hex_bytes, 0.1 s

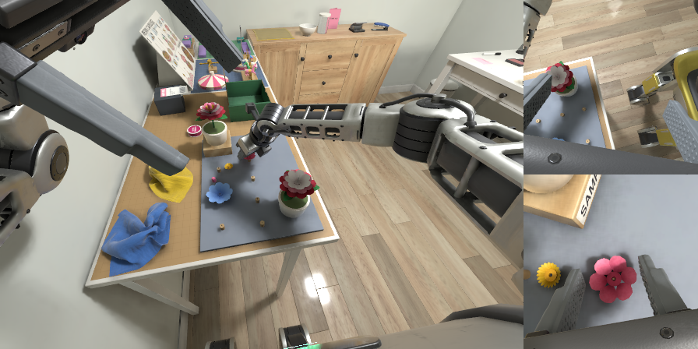R -44 447 482, -33 86 39, 76 0 65, 54. L -47 76 146, 64 76 -3, -24 17 -96, 110. Base. Camera 496, 0 76 65, 100 0 0

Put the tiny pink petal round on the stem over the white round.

8008008008008008009F6800800800800800800000800800800
